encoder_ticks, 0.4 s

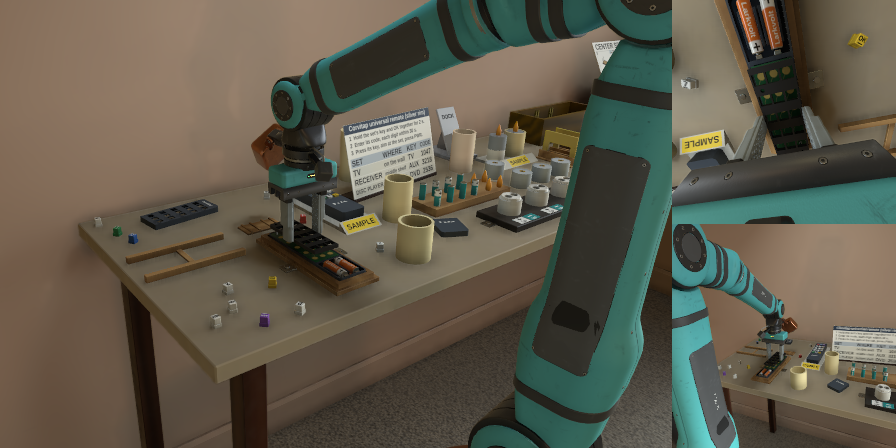R joints -26 -9 125 0 64 7, 482 204 46, -1 0 -100, -33 94 0, 50. Camera -440 479 470, 86 -31 -39, -33 -94 3
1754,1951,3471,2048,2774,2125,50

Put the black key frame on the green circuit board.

1756,1949,3476,2047,2766,2129,45
